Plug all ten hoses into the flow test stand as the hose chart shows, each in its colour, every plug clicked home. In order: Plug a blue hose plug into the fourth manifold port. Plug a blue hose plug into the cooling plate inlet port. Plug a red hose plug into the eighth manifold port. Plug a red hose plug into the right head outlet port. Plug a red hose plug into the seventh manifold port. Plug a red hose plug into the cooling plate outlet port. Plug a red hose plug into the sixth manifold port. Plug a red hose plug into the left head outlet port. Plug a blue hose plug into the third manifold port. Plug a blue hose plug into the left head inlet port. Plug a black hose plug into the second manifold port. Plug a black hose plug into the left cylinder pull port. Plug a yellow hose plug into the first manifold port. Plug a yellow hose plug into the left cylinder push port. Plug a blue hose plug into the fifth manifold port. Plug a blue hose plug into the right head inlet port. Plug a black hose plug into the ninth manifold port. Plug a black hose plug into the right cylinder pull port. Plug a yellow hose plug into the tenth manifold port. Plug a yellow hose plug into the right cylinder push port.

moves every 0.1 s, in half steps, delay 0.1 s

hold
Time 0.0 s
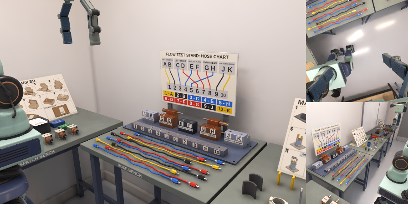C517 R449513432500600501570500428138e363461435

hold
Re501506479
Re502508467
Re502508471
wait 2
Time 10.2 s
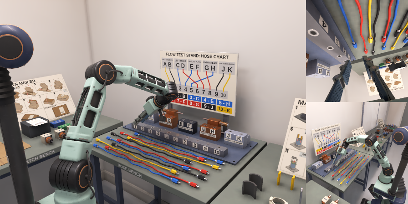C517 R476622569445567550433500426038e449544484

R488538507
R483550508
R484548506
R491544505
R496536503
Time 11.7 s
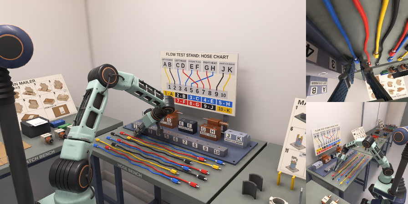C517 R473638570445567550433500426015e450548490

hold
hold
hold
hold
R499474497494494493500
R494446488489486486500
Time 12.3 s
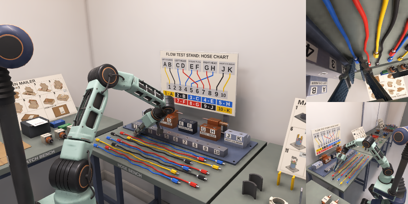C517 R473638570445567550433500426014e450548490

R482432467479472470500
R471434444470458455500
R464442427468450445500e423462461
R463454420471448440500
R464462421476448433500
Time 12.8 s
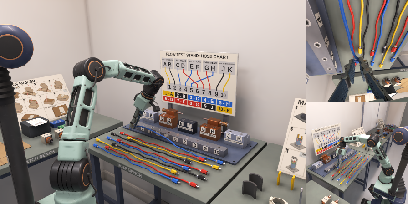C517 R467622559460590520458502409014e436540482

R477466427482448431500
R503472448491448431500
R529478476496448434500
R565482513501452441500
R593490546506460450500
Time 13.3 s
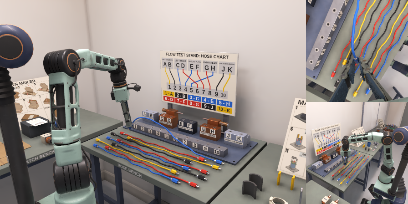C517 R466613544524597504511501401014e423529459

R604500560509466458500
R601506561511470463500
R589516555511474468500
R574524544512476470500
R552530529511480477500
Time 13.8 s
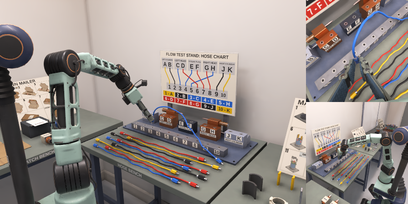C517 R493615559553582522539500408014e422532467

R532534517510486485500e486506515
R514522509506492492500
R504508502502496496500
hold
hold
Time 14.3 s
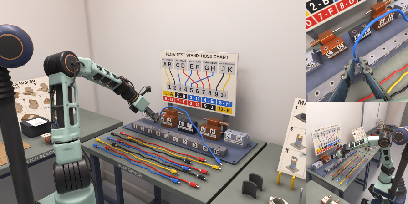C517 R499620562559574532547500412014e420532469

hold
hold
R497512496502500496500
R496520494504500495500
R495522496
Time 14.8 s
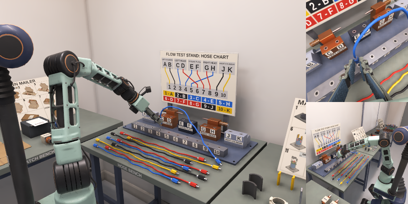C517 R499621562559574532547500412014e420533469

R496518498
R500514500
R501512498
R501512498
R500512500
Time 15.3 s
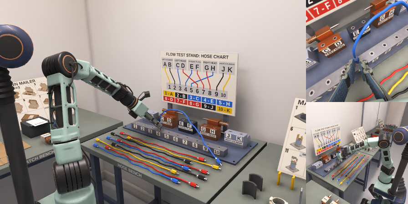C517 R498625561560573533547501412014e418533470

R500512500
hold
hold
hold
hold
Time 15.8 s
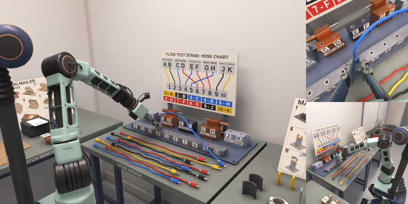C517 R499627561561572533547501412014e417534471

hold
R500506500
R500520500
R499532497
R499536497
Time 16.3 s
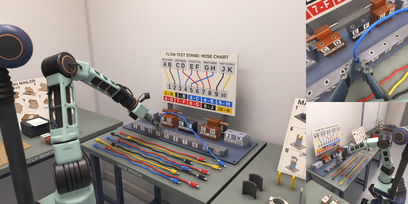C517 R499627561561572534547501412014e417534472

R500536500
R498532499
hold
R499520497
R499508497
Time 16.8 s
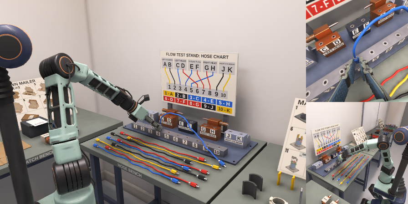C517 R499628561562570535547502412014e415535473

R499498497
R499494497
R499496497
R498500499
hold
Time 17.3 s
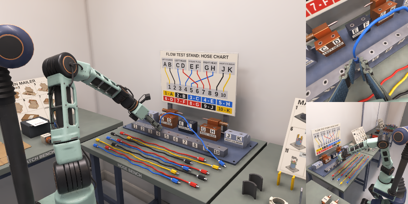C517 R499628561560573533547501412014e417534472

hold
R497502496500500500510
R499502497500500500508
R498500499
hold
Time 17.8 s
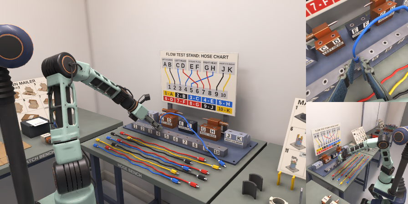C517 R498628561560572533547501412023e417534472

R492490494
R482472482499498502500
R484456464494490508515
R506452441487478518500
R527456429481468526500
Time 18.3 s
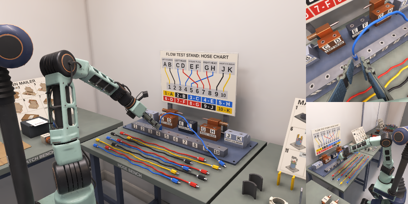C517 R495623557558574534550501414024e420531463

R539466432479466525500
R542476440477466525500
R549480439475464524500e527504513
R561482432470458526500
R574482424463454527500
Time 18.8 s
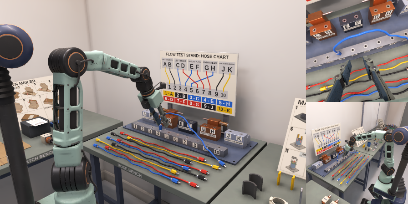C517 R507613537524592529577500437037e435528454

R579486422459450525500
R586492417455448521500
R590500417453450515500
R592508418453450511500
R596516419453452506500
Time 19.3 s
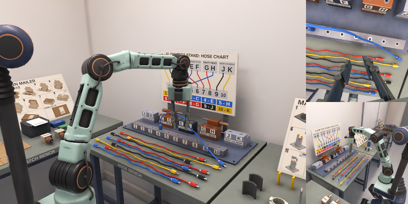C517 R528610518500600500597500476037e452538473

R595522421455456501500
R593528425457456497500
R590532427457456493500
R576536439460460490500
R559538450468466489500e492516527
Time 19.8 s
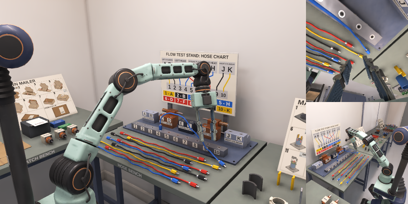C517 R553617496507592461598501519037e469553484

R538540471477472489500
R517538488483480490500
R506524496490490493500
hold
hold
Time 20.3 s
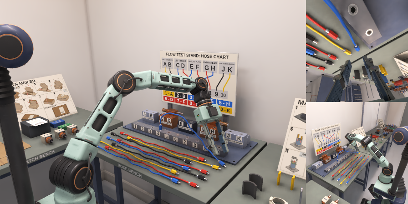C517 R561626489523581446592500540037e467555489

R500500500
R502504501500498500484
R505520504498490499500
R507538508496484498500
R505542509
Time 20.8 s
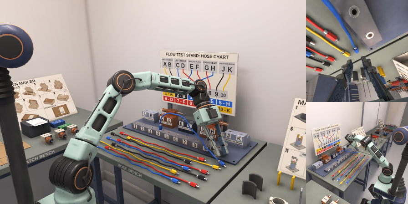C517 R562629489526580447589500545023e466555490

R502538505500496500500
R501528503
R500522500
R500514500
hold
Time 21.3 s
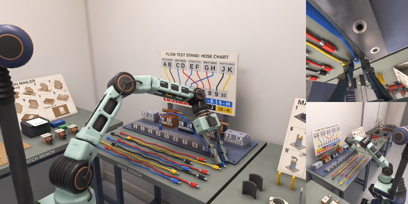C517 R563638490528580447588500548021e466557492

R500500500
R500500500500500500478
hold
hold
hold
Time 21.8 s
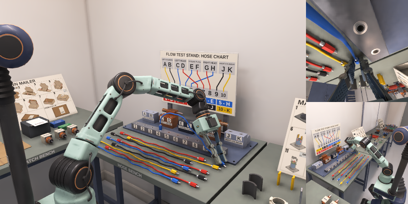C517 R563638490528580447588500548015e466557492

hold
hold
hold
hold
R497474501505502503500
R492446507514506507500
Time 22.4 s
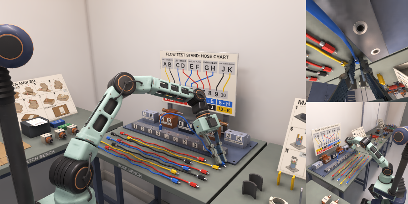C517 R563638491528580447588500547014e466557492

R472432527533512515500
R450434549551518524500
R431440567564522528500
R423454579571524527500
R425466593572524525500
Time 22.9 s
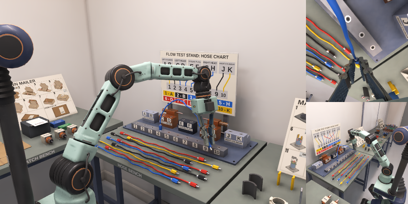C517 R551620503507598484594499534014e467547478

R435472604569522522500e478468452
R452482615561518516500
R466490623552516511500
R479496623542514509500
R489500625538512505500
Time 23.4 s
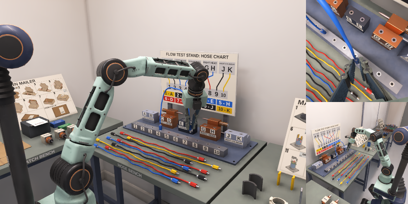C517 R537614533494592539599500516014e462540468

R492502625534510503500
R493502618531510504500
R494504606525510503500
R496502589520508500500
R495502571513504500500
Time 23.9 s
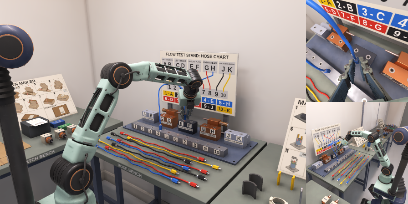C517 R535614564495578563600501507014e465543473

R496502551509502500500
R497504530
hold
hold
hold
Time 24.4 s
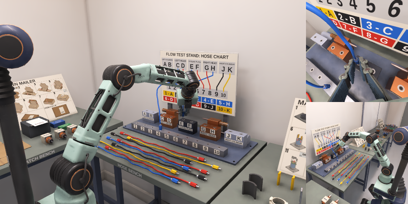C517 R534614573496574567600500506014e466546476

hold
hold
hold
R503504504496500498500
R504508506492500498500
R502508505
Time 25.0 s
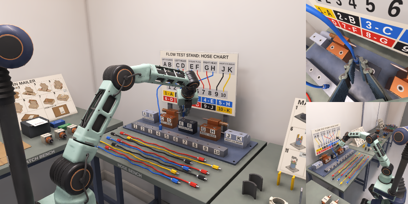C517 R535615573497576565600500506014e466546476

R501504503
R500504500
R500508500
R500512500
R500516500
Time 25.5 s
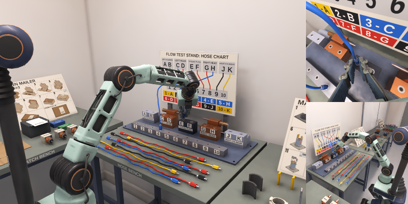C517 R535617574496576564600500506014e467547478

R500526500
R500536500e498506513
R500542500e500508513
R500550500
R500544500
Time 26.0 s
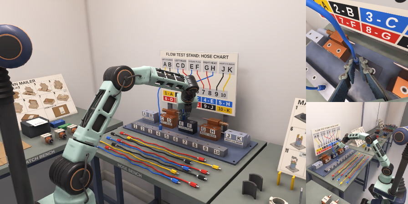C517 R535620574497575566600499506014e467547479

R500538500
R500522500
R500506500
R500496500
R500490500
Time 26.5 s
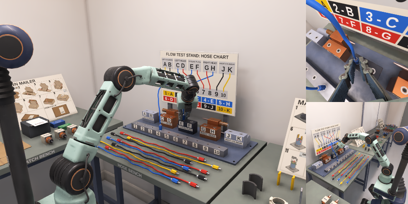C517 R535620574497576565600499506014e467547478

R500494500498502499500
R500498500
hold
hold
R501498498500500500510
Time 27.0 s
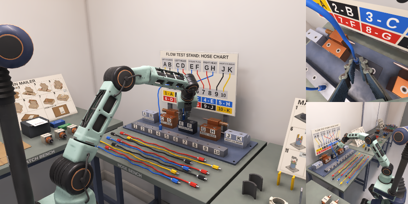C517 R534620574497577564600499505014e466548479

R501498498500500500508
hold
hold
R500492491
R501472474
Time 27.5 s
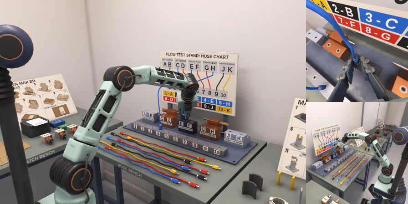C517 R535619574497577564600499505022e466547479

R503450453
R502434430
R501434414
R494440402497498501500
R478448397491494500525
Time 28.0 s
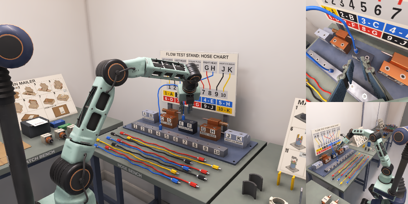C517 R535604556498577564600499505022e462540469

R459456394485492499500
R442466397479490499500
R435476398471486500500
R444492394460480496500
R465512386444474491500
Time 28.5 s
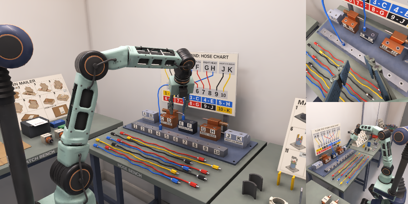C517 R522595527494587548599499515047e449531454

R490532387434468486500
R516548397428464479500
R535558404426462474500
R546560407427462468500
R556558409431462463500
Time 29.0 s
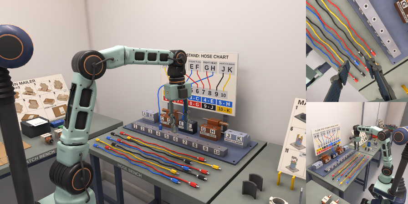C517 R524606498507599488589499545047e446531456

R562554412437464459500
R560554425446468459500e484502519
R550554442457472464500e489504523
R532554464469476472500e495506524
R517550484480484482500
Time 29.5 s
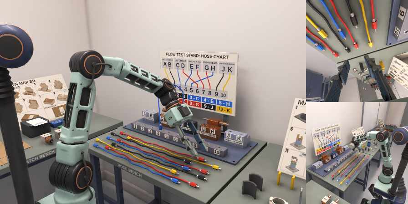C517 R538621477547574451572500569047e443531461

R504536495490492489500
R500518500
hold
hold
R504520502500494500476
